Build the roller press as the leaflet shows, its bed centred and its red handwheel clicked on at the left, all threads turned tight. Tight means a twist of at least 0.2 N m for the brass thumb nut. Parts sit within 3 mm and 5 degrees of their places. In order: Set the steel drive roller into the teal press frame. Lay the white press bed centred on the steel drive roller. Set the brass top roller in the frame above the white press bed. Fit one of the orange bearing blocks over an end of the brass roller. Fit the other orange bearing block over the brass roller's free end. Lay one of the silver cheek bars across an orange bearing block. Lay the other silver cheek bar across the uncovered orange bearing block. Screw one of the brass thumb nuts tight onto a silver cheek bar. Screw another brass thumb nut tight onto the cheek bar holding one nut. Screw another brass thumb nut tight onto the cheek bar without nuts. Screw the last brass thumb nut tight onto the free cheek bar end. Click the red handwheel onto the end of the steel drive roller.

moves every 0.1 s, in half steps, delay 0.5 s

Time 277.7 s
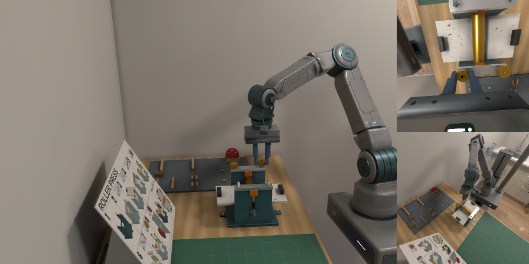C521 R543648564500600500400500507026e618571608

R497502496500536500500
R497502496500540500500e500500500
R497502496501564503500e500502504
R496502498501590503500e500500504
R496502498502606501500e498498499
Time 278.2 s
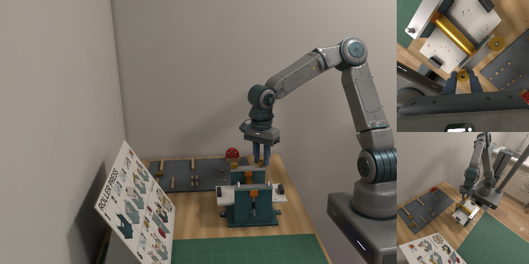C521 R544648564501600501428500570026e620565600

R496502498502604501500e500498496
R496502498502580501500e499502502
R496502498502552501500e498506508
R496502498502538501500e497506510
R496502498502536501500
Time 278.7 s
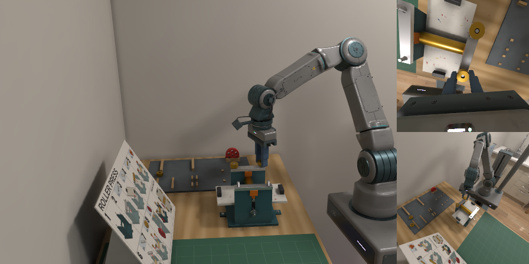C521 R544648564501600501471500596026e620565600

R496502498502534501500e499498497
R496502498502540501500e498500504
R498502499502564501500e499500502
R498502499502592501500e499498497
R498502499502606501500e499500497
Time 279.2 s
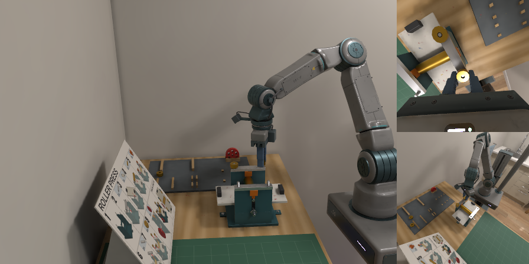C521 R544648564501600500537500593026e620566601

R498502499502608501500e499500497
R498502499502608501500e499500497
R498502499502602501500e497502501
R498502499502564501500
R498502499500524500510e495502504
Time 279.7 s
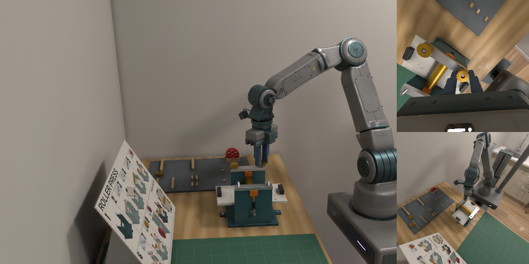C521 R544648564500600500585500552026e620565600

R498502499500504500509
hold
hold
R500500500500492500500
R500500500500454500500
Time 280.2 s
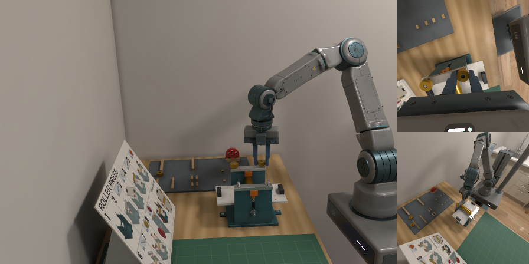C521 R543648564500600500598500478026e621565599

R502498501500414500500
R501500503500394500500
R499500502498392499500e469560570
R500500500498392499500
R499500502500390500500
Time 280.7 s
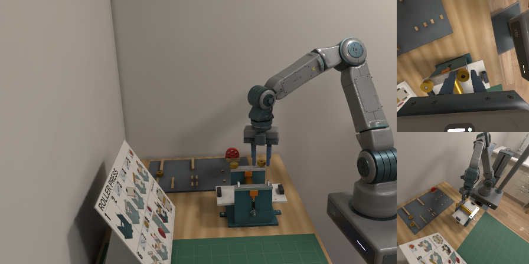C521 R543649564500600500598500482035e619567603

R500500500500390500500e466560550
R500500500500390500500
R499500502500392500500e464564540
R500500500500392500500
R500500500500392500500
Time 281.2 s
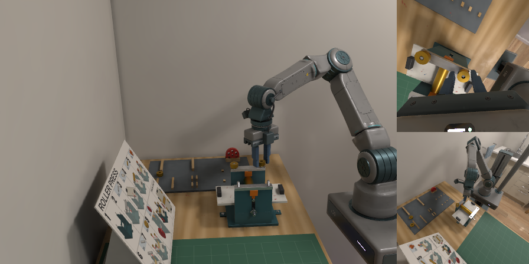C521 R543649564500600500571500570035e612581619

R500500500500390500500e464562524
R500500500500390500500
R500500500499390497500e479532509
R500500500499392497500e495506502
R501500498500396500500e497504501
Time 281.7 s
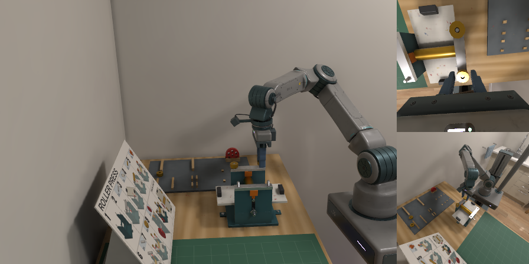C521 R543649564500600500488500599035e605595628

R500500500500420500500e500500500
R500500500500446500500e505490498
R500500500500462500500
R500500500500464500500
R500500500500464500500e500502500
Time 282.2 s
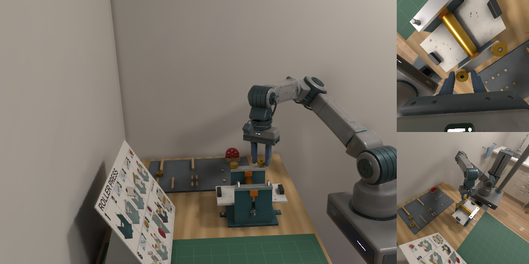C521 R543649564501600500406500535035e598606632

R501500498500460500500e506490497
R501500498500436500500e506490497
R500500500498408499500e496508503
R499500502499394497500e496506503
R500500500500390500500e500498500
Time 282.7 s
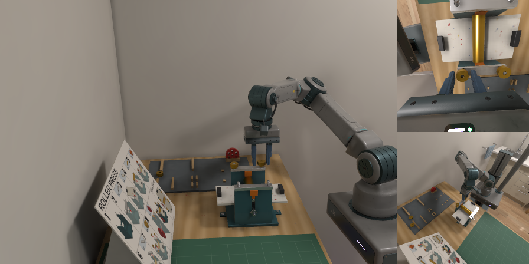C521 R543649564500600501400500491035e598606632

R501500498500390500500e501498498
R500500500500390500500e500502500
R499500502500390500500e498502499
R500498500500398500500e495506502
R500500500500434500500
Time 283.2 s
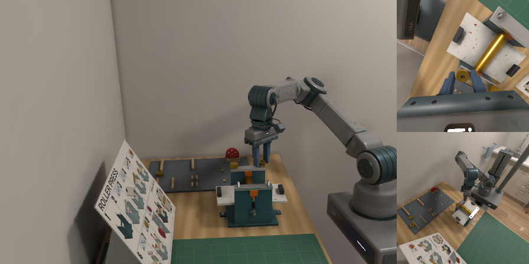C521 R543649564501600500435501424035e599605632

hold
hold
hold
R500500500501500498480
hold
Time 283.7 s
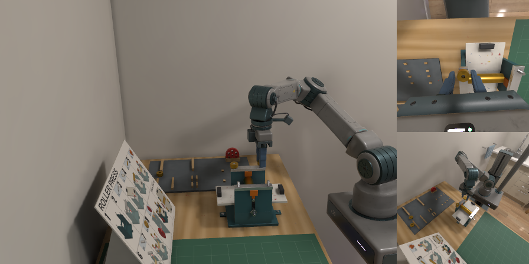C521 R543649564500600500517500402035e598606632

hold
hold
hold
hold
R499500502500546500500
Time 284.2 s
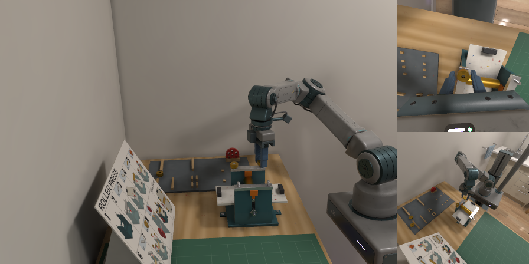C521 R543649564500600500529500404026e597607632

R500500500500590500500
R500500500502608501500
R500500500502610501500
R500500500502610501500
R500500500502610501500
R500500500502610501500
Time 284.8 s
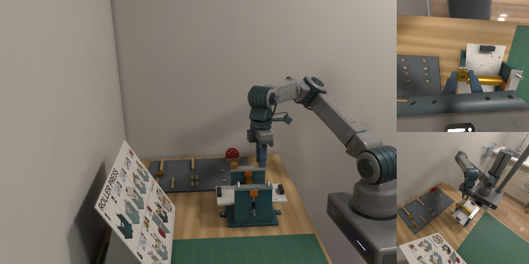C521 R543649564501600500507500400026e598605632

R501500498502610501500
R499500497502608501500
R499500497503608499500
R499502497501610498500
R499502497500606500500
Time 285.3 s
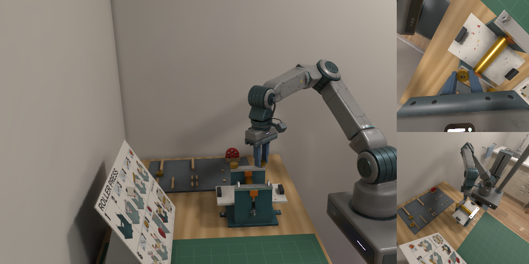C521 R543649564501600500419500441026e608589625

R499502497502580501500
R497502496502552501500
R497502496500538500500
R497502496500536500500
R497502496500534500500
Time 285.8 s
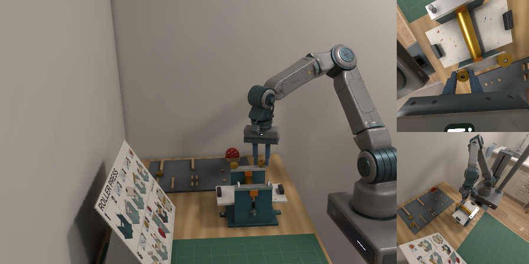C521 R544649564501600500407501536026e616573611

R497502496500540500500e502494488
R496502498500564500500e500498496
R496502498502592501500e497500501
R496502498502606501500e496504507
R496502498502604501500e497506510
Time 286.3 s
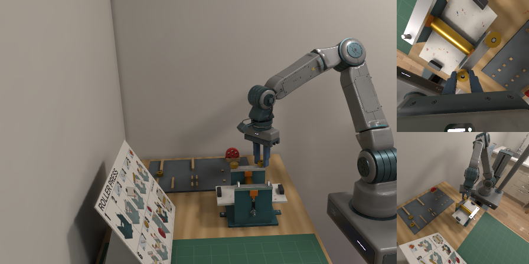C521 R544649564501600500436500577026e620565600

R496502498502578501500e497502501
R496502498502552501500e498500499
R496502498502538501500e498502504
R496502498502536501500
R496502498502536501500e499498497
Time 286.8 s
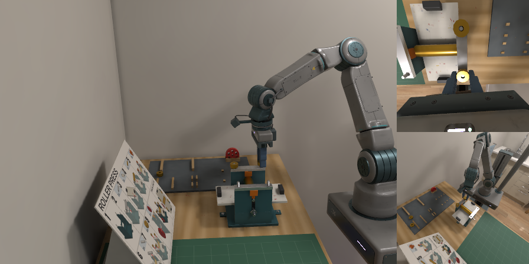C521 R544649564501600500510500599026e620566600

R496502498502540501500e498502504
R496502498500564500500e497502501
R498502499502592501500e499500497
R498502499502606501500e498500499
R498502499502608501500e498500499
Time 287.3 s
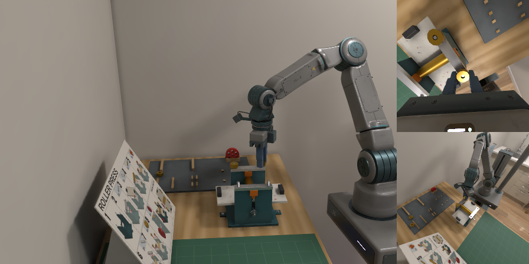C521 R544649564501600500549499587026e620565600

R498502499502608501500e496498498
R498502499500602500500e497502501
R498502499500564500500e496502503
R498502499500524500510
R498502499500504500509
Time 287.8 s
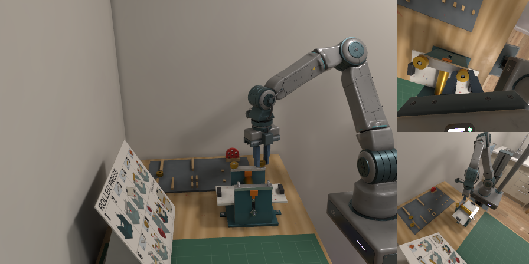C521 R544649564500600500594500534026e621565600

hold
hold
R502498501500492500500
R502498501500456500500
R500500500500416500500e479540559
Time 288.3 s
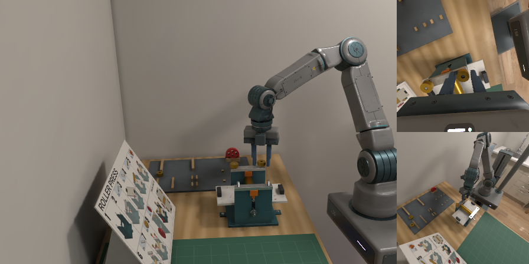C521 R543649564500600500597500476035e620565600

R499500502500396500500
R499500502500394500500
R502500501500394500500e469558561
R500500500498394499500
R499500502498394499500
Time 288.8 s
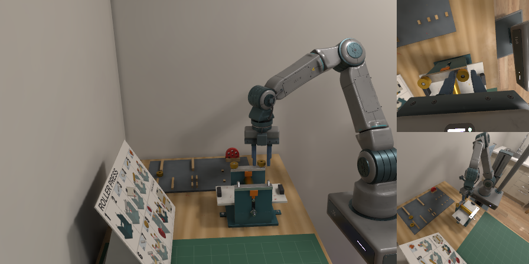C521 R543649564500600500600500507035e618569606

R500500500500394500500e465560543
R500500500500394500500
R499500502500394500500
R500500500500394500500e464562528
R501500498500392500500
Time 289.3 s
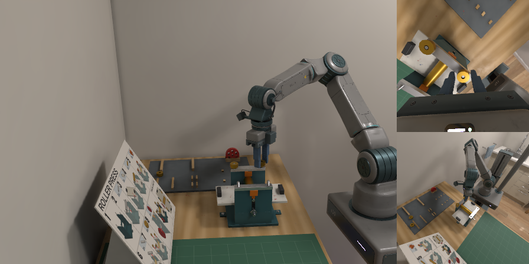C521 R543649564500600500550500587035e611584621

R500502500500392500500
R500500500500394500500e475538512
R500500500501394498500e486518504
R500500500501394498500e496504500
R500500500498394499500e500502500
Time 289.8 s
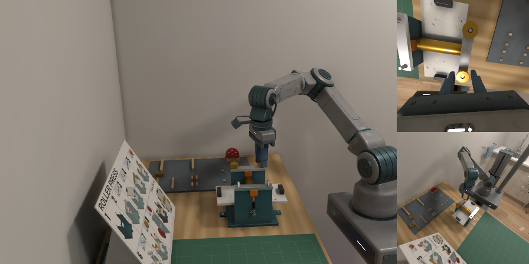C521 R543649564500600500464500593035e604597629

R500500500498394499500e500502500
R500500500500394500500e500500500
R501500498500392500500e504492497
R500500500500392500500e500500500
R500500500498394499500e497504501
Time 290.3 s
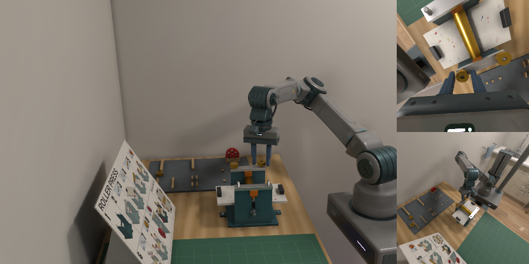C521 R543649564500600500401500513035e598606632

R500500500499394497500e500498500
R500500500500400500500e495508502
R500500500500436500500
R500500500500476500500
hold
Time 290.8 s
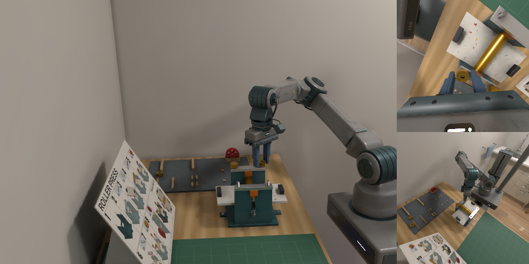C521 R543649564500600500434500425035e599606632

hold
R499500502500500500480
hold
hold
hold
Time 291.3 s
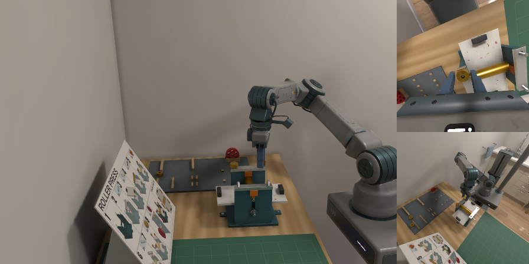C521 R543649564500600500477500403035e597608632

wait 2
R500500500500544500500
R500500500500588500500
R500500500502606501500
R500500500502606501500
R501500498500606500500
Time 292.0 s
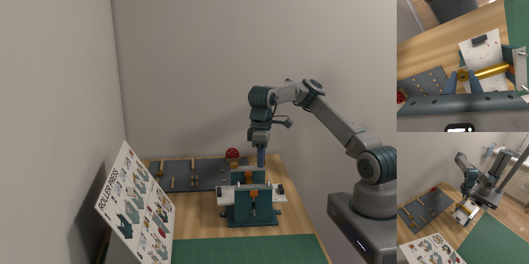C521 R543649564500600500477500403026e597608632

R501500498500608500500
R499500497502608501500e529444464
R499502497503606499500
R499502497500606500500
R499502497500602500500
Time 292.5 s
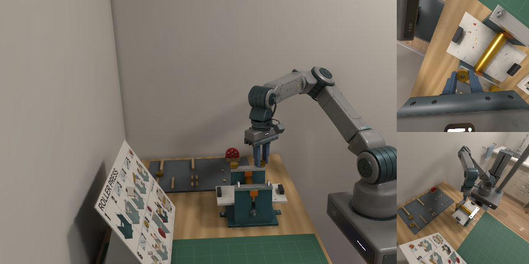C521 R543649564500600500414500449026e604596628

R497502496500578500500
R496502498500552500500
R496502498500538500500
R496502498502534501500
R496502498502534501500
